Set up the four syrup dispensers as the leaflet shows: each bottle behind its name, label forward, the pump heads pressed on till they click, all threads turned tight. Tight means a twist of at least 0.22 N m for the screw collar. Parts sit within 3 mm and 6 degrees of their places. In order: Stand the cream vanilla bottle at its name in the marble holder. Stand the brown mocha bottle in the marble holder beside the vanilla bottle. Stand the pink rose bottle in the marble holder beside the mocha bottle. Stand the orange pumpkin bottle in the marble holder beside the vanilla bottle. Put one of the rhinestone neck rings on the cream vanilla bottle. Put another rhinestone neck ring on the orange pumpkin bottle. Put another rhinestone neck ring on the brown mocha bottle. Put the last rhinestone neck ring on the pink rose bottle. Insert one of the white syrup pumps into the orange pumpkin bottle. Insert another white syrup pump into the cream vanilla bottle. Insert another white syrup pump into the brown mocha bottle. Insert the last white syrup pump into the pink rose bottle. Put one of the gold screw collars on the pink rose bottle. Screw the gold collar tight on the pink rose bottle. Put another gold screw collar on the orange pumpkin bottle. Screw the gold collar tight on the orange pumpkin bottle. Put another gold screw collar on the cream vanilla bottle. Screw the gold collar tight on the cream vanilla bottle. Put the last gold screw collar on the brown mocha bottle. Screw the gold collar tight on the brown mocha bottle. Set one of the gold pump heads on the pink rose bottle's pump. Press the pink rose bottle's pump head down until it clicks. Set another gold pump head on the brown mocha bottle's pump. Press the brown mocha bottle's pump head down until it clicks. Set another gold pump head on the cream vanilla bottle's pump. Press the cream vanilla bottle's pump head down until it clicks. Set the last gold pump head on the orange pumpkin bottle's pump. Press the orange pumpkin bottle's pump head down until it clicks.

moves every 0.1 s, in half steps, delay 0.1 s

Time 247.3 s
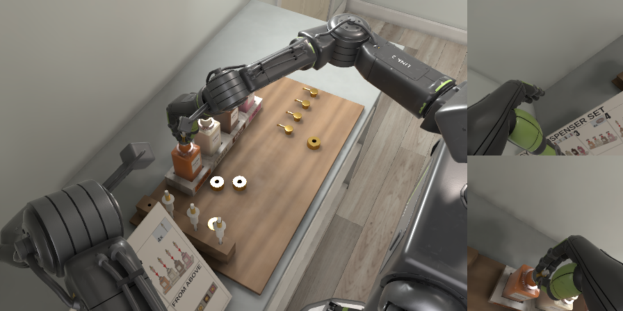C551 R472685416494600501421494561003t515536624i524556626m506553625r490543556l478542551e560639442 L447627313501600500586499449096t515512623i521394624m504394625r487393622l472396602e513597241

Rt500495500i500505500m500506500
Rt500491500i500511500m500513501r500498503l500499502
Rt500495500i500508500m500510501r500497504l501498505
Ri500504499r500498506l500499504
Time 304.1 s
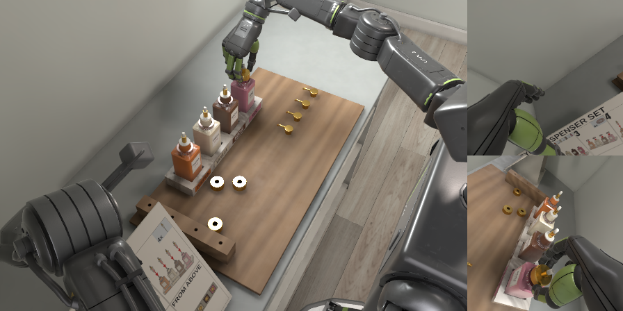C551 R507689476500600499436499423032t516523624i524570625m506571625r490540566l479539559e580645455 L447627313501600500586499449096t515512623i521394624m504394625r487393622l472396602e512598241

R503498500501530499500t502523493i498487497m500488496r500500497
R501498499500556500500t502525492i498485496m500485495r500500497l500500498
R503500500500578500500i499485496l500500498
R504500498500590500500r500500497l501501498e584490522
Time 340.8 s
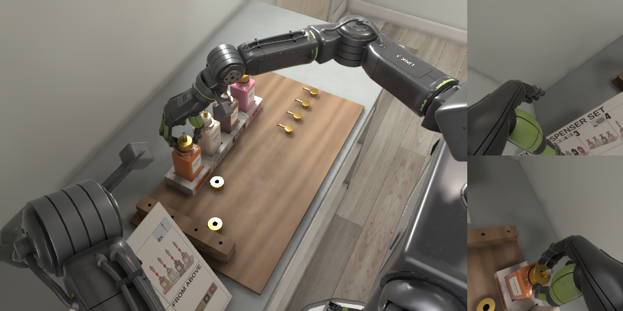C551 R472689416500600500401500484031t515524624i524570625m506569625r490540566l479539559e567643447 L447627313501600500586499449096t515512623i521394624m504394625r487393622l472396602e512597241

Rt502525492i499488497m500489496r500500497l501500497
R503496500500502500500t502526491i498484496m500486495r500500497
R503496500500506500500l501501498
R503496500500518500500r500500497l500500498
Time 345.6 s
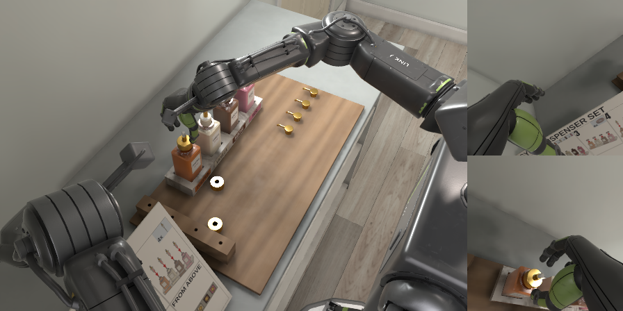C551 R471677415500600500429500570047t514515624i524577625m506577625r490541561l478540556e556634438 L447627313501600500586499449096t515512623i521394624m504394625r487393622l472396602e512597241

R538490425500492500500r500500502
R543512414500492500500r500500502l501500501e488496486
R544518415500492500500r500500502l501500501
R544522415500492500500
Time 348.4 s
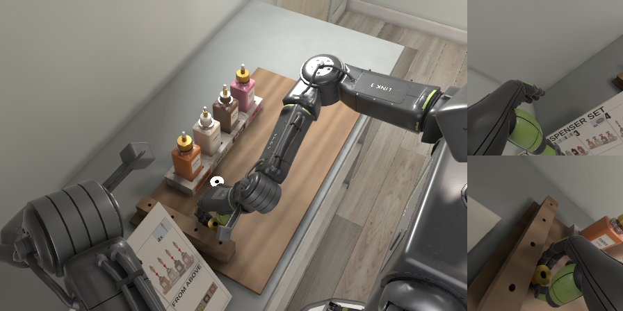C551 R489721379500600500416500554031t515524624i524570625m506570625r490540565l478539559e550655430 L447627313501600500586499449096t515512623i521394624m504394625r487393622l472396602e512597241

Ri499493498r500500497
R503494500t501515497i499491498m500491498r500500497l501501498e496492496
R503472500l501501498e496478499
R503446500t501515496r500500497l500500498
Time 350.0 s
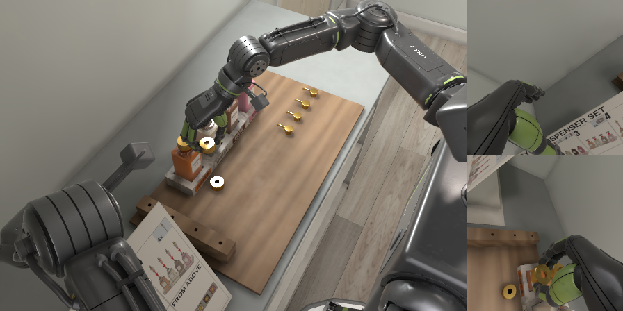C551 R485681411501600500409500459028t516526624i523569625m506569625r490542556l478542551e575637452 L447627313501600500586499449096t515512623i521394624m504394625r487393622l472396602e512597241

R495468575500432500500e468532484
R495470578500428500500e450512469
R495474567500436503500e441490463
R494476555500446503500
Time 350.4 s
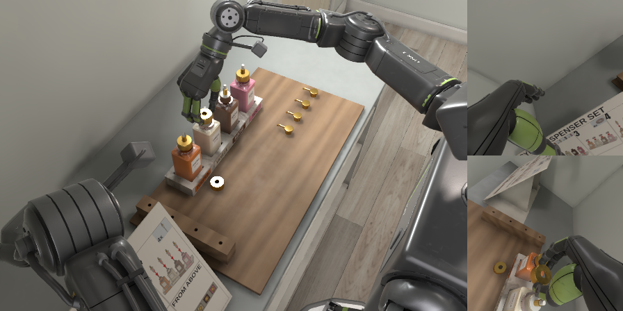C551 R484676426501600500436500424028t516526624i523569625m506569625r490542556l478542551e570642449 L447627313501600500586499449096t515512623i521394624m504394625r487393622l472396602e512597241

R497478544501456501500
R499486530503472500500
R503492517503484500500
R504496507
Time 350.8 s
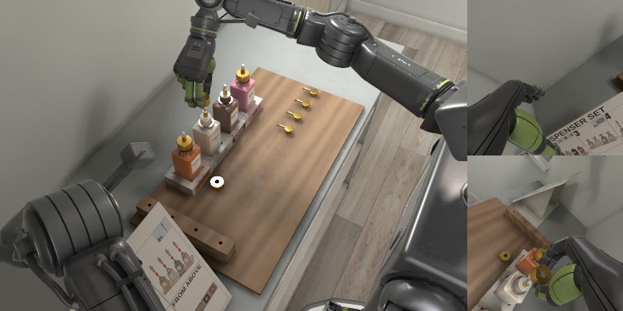C551 R482671436500600499464499407028t516526624i523569625m506569625r490542556l478542551e558637440 L447627313501600500586499449096t515512623i521394624m504394625r487393622l472396602e512597241

hold
R504498501
hold
R504504501
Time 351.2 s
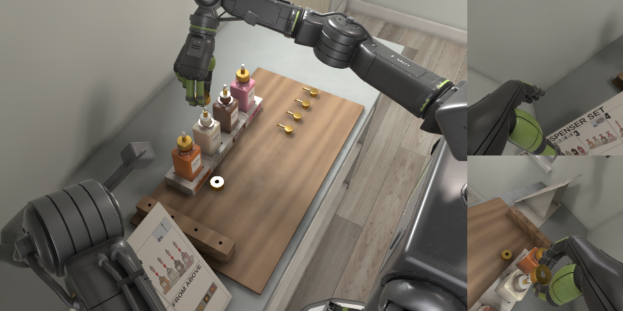C551 R482671436500600500466500406028t516526624i523569625m506569625r490542556l478542551e557637439 L447627313501600500586499449096t515512623i521394624m504394625r487393622l472396602e512597240

R504518501
R506530503
R507534504499500499500
R507530504
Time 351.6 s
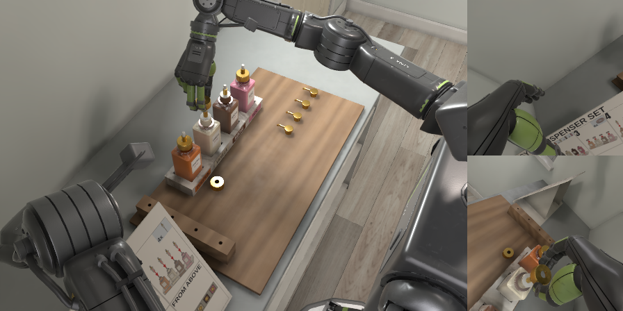C551 R483676437500600500466500406028t516526624i523569625m506569625r490542556l478542551e557639439 L447627313501600500586499449096t515512623i521394624m504394625r487393622l472396602e512597241

R506522503
R506516500
R504516498
R503512500
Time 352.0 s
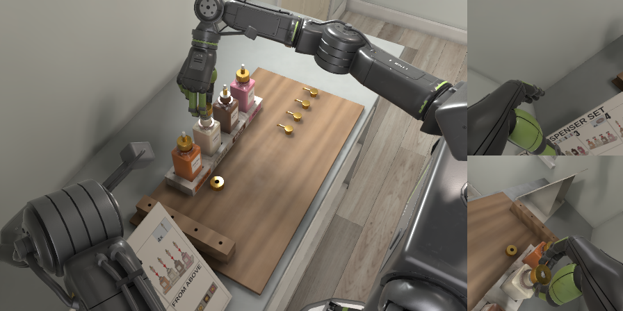C551 R483682437501600499466500406028t516526624i523569625m506569625r490542556l478542551e558642440 L447627313501600500586499449096t515512623i521394624m504394625r487393622l472396602e512597241

R503506500
hold
hold
hold
R506498500t500515496r500501500
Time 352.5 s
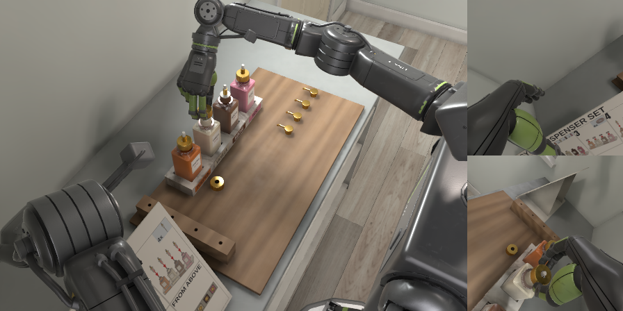C551 R483683437501600499466500406028t516526624i523569625m506569625r490542556l478542551e558643440 L447627313501600500586499449096t515512623i521394624m504394625r487393622l472396602e512597241

R507500498
R506502500
R506504500
R506506500
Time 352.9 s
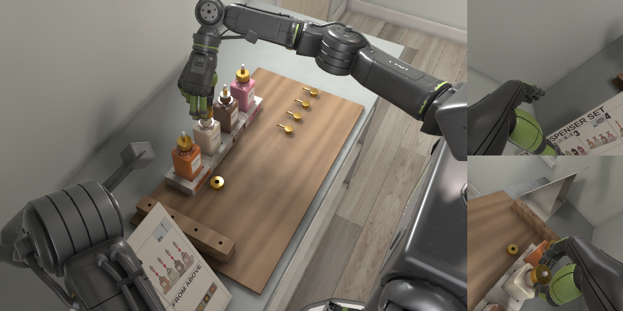C551 R483684437501600499466500406028t515526624i523569625m506569625r490543556l478542551e559644441 L447627313501600500586499449096t515512623i521394624m504394625r487393622l472396602e512597241

R503504500
R503508500
R504512501
R504514501
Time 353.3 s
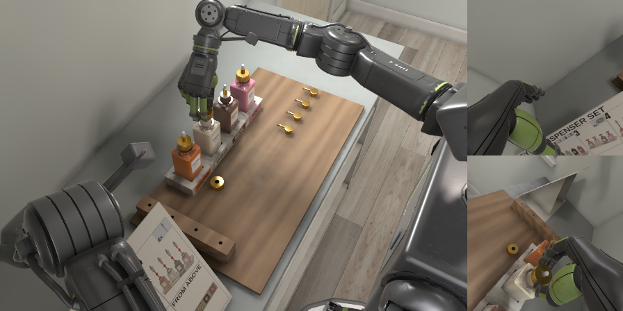C551 R483685437500600499466499406028t515526624i523569625m506569625r490543556l478542551e559644441 L447627312501600500586499449096t515512623i521394624m504394625r487393622l472396602e512597241

R503498500500500500500
hold
hold
hold
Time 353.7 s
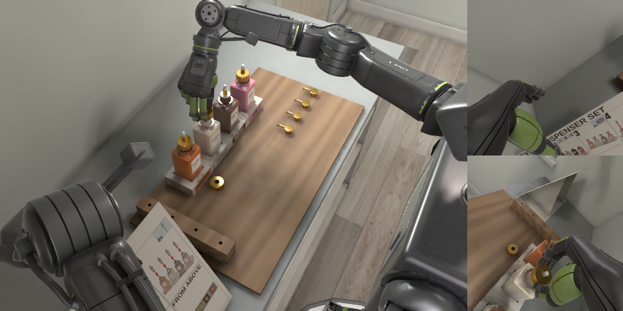C551 R483685437500600499466499406029t515525624i523569625m506569625r490543556l478542551e559645441 L447627313501600500586499449096t515512623i521394624m504394625r487393622l472396602e512597241

hold
hold
R504498501
R504502501
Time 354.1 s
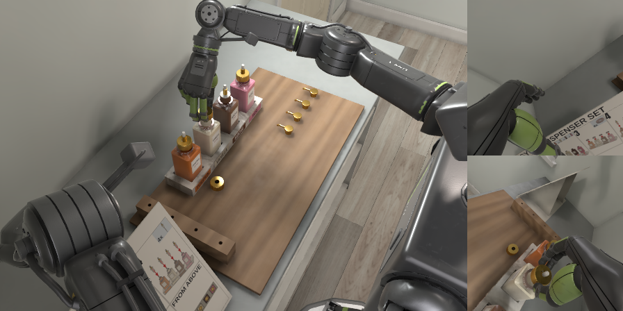C551 R483685437500600499466499406029t515525624i523569625m506569625r490543556l478542551e559645441 L447627313501600500586499449096t515512623i521394624m504394625r487393622l472396602e512597240

R503506500
R503506500
R503506500
R506508500
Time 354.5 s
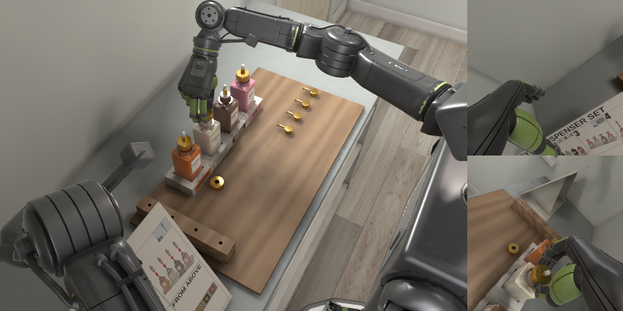C551 R483686437500600499466499406028t515525624i523569625m506569625r490543556l478542551e559645441 L447627313501600500586499449096t515512623i521394624m504394625r487393622l472396602e512597241

R506510500
hold
hold
hold
R503500500500530500500
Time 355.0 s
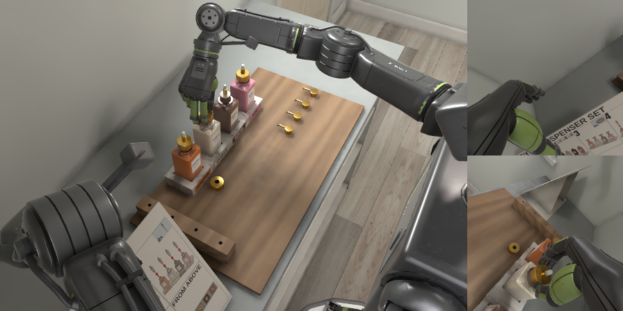C551 R483687437500600499466499406028t515526624i523569625m506569625r490543556l478542551e559646441 L447627313501600500586499449096t515512623i521394624m504394625r487393622l472396602e512597241

R503500500501562499500
R504500501500580500500
R504500501500590500500e579496547
R503500500500592500500t503516496m500492497
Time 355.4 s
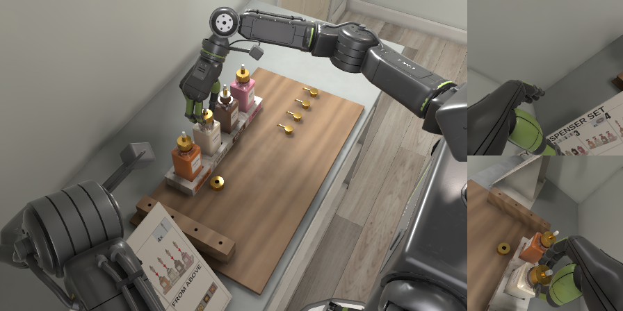C551 R483687436501600500433501426028t514526624i524569625m506569625r490543556l478542551e570649449 L447627313501600500586499449096t515512623i521394624m504394625r487393622l472396602e512597241

R501502499500588500500
R501502499500584500500
R503502497500582500500
R501502499500582500500
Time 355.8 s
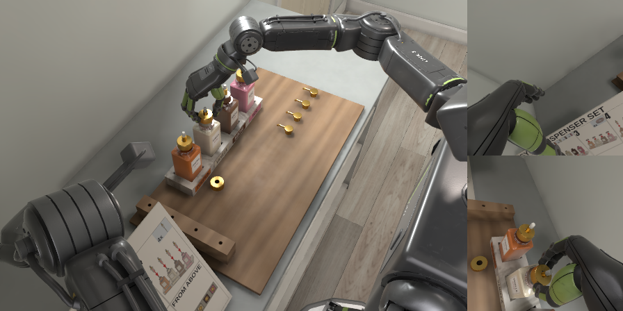C551 R483687436501600500403501475028t515526624i524569625m506569625r490543556l478542551e581644455 L447627313501600500586499449096t515512623i521394624m504394625r487393622l472396602e512597241

R503502500500588500500
R503502500501594499500
R500502500501596499500
R500502500501600499500
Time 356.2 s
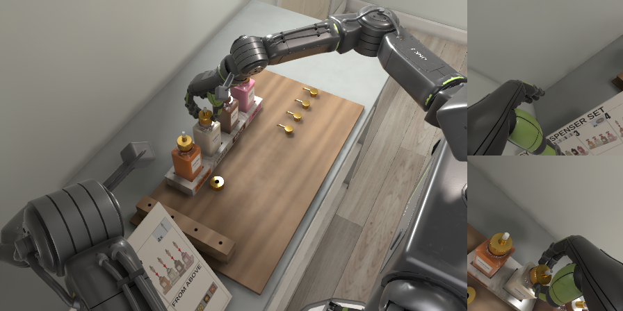C551 R483687436500600499412500548028t515525624i524569625m506569625r490543556l478542551e577641453 L447627313501600500586499449096t515512623i521394624m504394625r487393622l472396602e512597241

R501502501501602499500
R501502501500602497500
R501502501500602497500e422502434
R503504500501602496500e429484427
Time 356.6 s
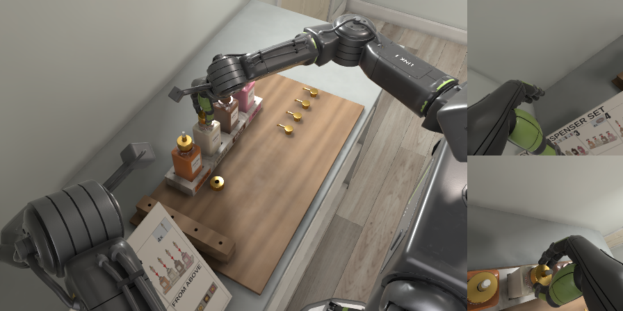C551 R483687436499600499469501595028t515525624i524569625m506569625r490543556l478542551e562641444 L447627312501600500586499449096t515512623i521394624m504394625r487393622l472396602e512597241

R506504500501600496500e428464418
R506502500500600497500e434474413
R503500503501590499500
R504502501501574499500t501513497i499494499m500494498e450510416
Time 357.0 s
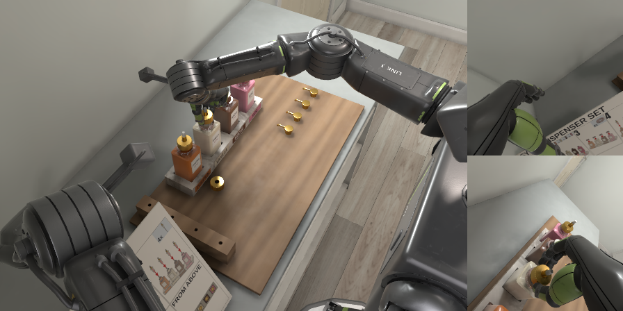C551 R483687436499600500544500590028t515525624i524569625m506569625r490543556l478542551e547636427 L447627312501600500586499449096t515512623i521394624m504394625r487393622l472396602e512597241

R506502500500546500500t501505499i500498499m500498499
Rt500499500i500501500m500501500
R504500501499504499500t501497500i500503500m500503500
Rt501496500i500505500m500505500
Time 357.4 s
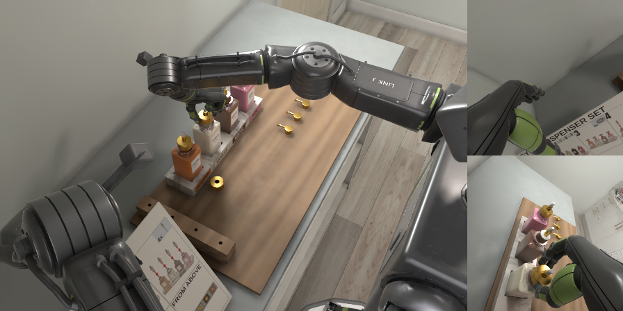C551 R483688436500600501573500568030t515524624i524569625m506570625r490543556l478542551e541637416 L447627312501600500586499449096t515512623i521394624m504394625r487393622l472396602e512597241

Rt501493500i500507500m500507500r500500503l500500502
R504498498t500494500m500505500r500500504l501498505
Rt500496500r500499503l501497505
Rt500499500r500498506l501498504
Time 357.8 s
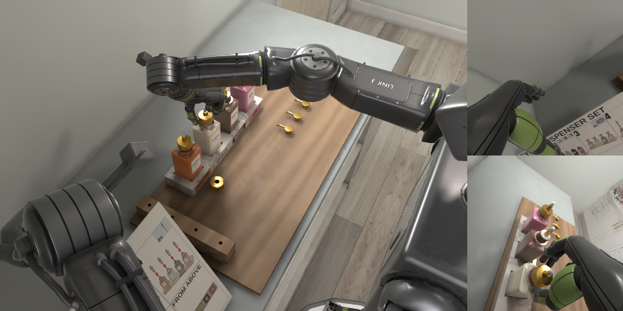C551 R483688436500600500573499568044t515517624i524576625m506577625r490543559l478541553e540637415 L447627313501600500586499449096t515512623i521394624m504394625r487393622l472396602e512597241

Rl500500503
Rr500500502l500500502
Rr500500502l500500502
R506498500
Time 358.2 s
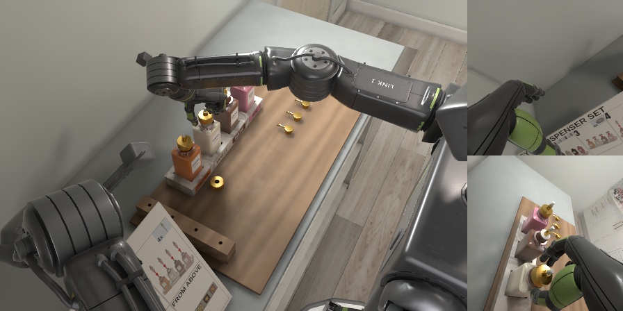C551 R483688436500600500573499568046t515516624i524577625m506577625r490541564l478540558e540637415 L447627313501600500586499449096t515512623i521394624m504394625r487393622l472396602e512597241

hold
Rr500499501
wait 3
R506498500499500501500
R506498500499502501500
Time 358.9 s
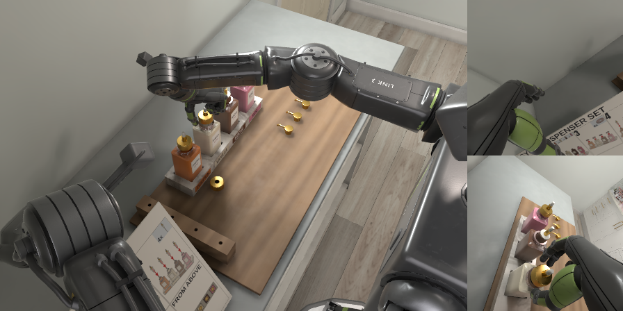C551 R483688436500600500573500568046t515516624i524577625m506577625r490540566l478539559e540637415 L447627313501600500586499449096t515512623i521394624m504394625r487393622l472396602e512597241

R504496501500498500500
R504498501500472500500e518484528
R504498501500442500500
R506498503500420500500
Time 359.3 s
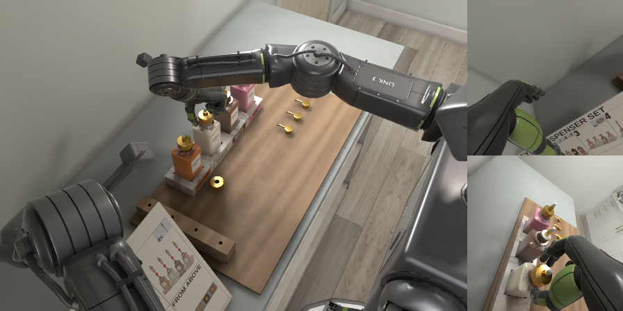C551 R483688436500600500567500574046t515516624i524577625m506577625r490540566l478539559e542635419 L447627312501600500586499449096t515512623i521394624m504394625r487393622l472396602e512597241

R504498501499406501500
R506498500499398501500e566470573
R504498498499396501500
R504498498499398501500
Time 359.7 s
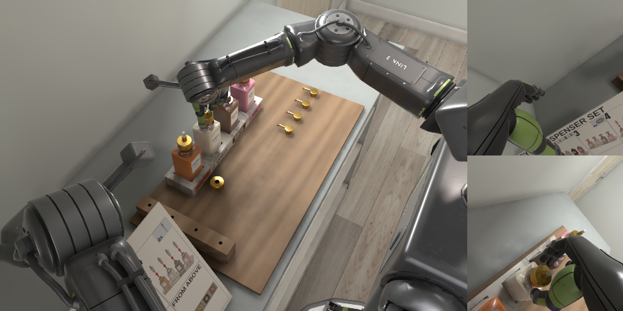C551 R483688437500600500504500600046t515516624i524577625m506577625r490540566l478539559e555629435 L447627313501600500586499449096t515512623i521394624m504394625r487393622l472396602e512597241

R501498499499398501500e572496557
R503498500499398501500
R504498501499398501500
R504498501499404501500
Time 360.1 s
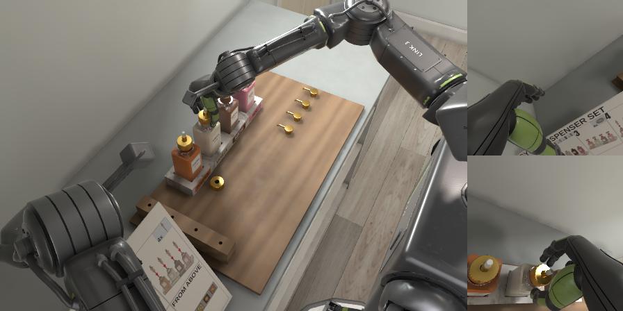C551 R483688436500600500432500574046t515516624i524577625m506577625r490540566l478539559e571628448 L447627313501600500586499449096t515512623i521394624m504394625r487393622l472396602e512597241

R503498500499414501500e542510523
R501496501499420501500
R501496501499422501500
R503498503497426500500
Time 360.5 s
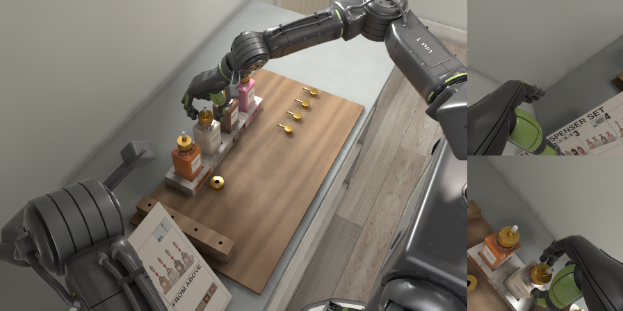C551 R483688436501600501401501514046t515516624i524577625m506577625r490540566l478539559e581631454 L447627313501600500586499449096t515512623i521394624m504394625r487393622l472396602e512597241

R501498501499426501500
R501496501500422503500e473564494
R501496501500418500500e457574479
R504502504500408500500
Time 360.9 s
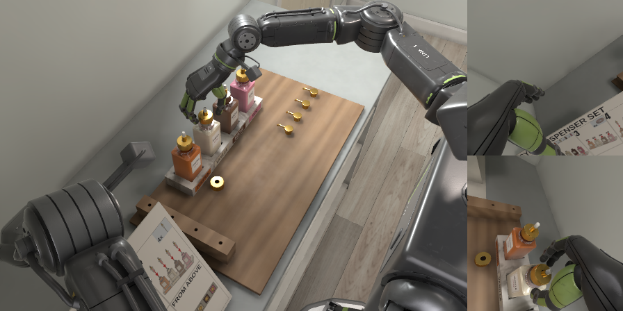C551 R483687436500600500409500458046t515516624i524577625m506577625r490540566l478539559e579641454 L447627313501600500586499449096t515512623i521394624m504394625r487393622l472396602e512597241

R503500503500402500500t500506500i500495500m500495500
R503498500501412501500t500512500i500489500m500489500
R501496499501426501500t500512500i500489500m500489500
R503496500501456501500t500499500i500501500m500501500
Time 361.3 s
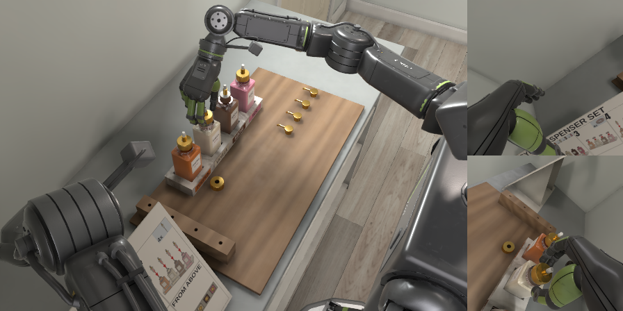C551 R484688437500600500456500410036t515522624i524572625m506572625r490540566l478539559e563647444 L447627313501600500586499449096t515512623i521394624m504394625r487393622l472396602e512597241

Rt500508497i499499499m500500498r500500498l501500499
Rt501520494i499493498m500494497r500500497l501500497
R506498503501504499500t502525492i498488497m500489496r500500497
R504498501501526499500t502522493r500500497l500500497
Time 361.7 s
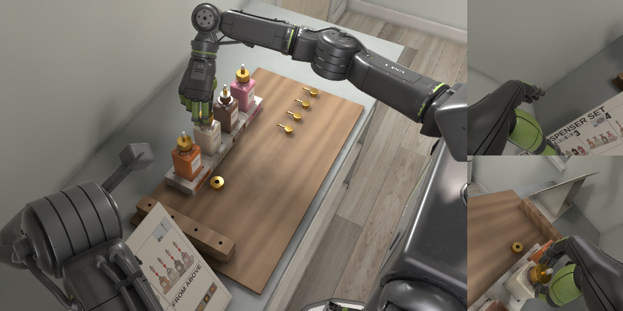C551 R483688437500600500475500403030t515526623i524571625m506571624r490540564l479539558e556645438 L447627312501600500586499449096t515512623i521394624m504394625r487393622l472396602e512597240

R504498498500552500500t502518495i499487497m500489497r500500497
R504498498500574500500t502519495m499488497r500500497l500501498
R504498498500590500500t503523492i499486496m499487496r500500497l501501498e582502556
R504500498499576501500t504526491i498486496l500501498
